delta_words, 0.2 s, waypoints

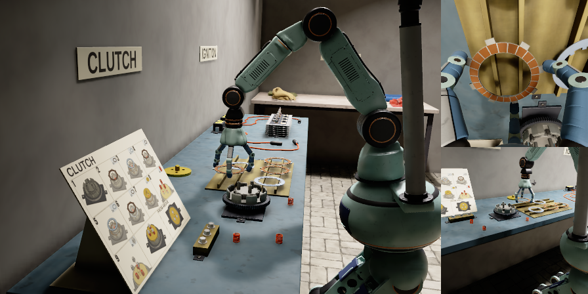R 55 424 1425, 2 100 -1, 73 -2 -69, 114, tips 0 -83 145, 48 28 146, -49 28 146. Base. Camera 476, 1 24 97, 100 -3 0

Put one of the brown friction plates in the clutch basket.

R right 2 up 11 near 15 cw 1 close 15t500503501i496498500m504498500
